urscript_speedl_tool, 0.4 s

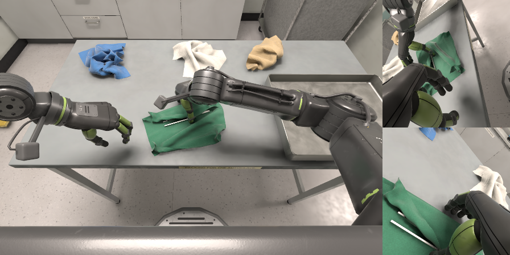R -18 489 376, 0 100 0, -37 0 93, 79, tips 15 0 124, 21 94 125, 4 95 125, -13 95 122, -28 96 107. L -202 433 230, 1 100 0, -94 1 -34, 35, tips 15 -21 124, 24 -72 125, 6 -72 125, -10 -40 66, -21 -39 59. Base. Head 0 58. Camera 1326, 0 85 53, 100 0 0

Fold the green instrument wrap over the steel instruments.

speedl(in_tool([0.000, 0.001, 0.005, 0.00, 0.00, 0.00]), a=5) # right
rq_move(53) # right
set_thumb([0.000, 0.016, 0.000]) # right
set_index([0.000, -0.015, 0.000]) # right
set_middle([-0.001, -0.014, 0.000]) # right
set_ring([0.000, -0.014, 0.000]) # right
set_little([0.000, -0.010, 0.003]) # right
speedl(in_tool([0.000, 0.000, 0.000, 0.00, 0.00, 0.00]), a=5) # left
rq_move(162) # left
set_thumb([0.000, 0.000, 0.000]) # left
set_index([0.000, 0.000, 0.000]) # left
set_middle([0.000, 0.000, 0.000]) # left
set_ring([0.000, 0.000, 0.000]) # left
set_little([0.000, 0.000, 0.000]) # left
set_base([0.000, 0.000, 0.000])
set_head([0.00, 0.00])
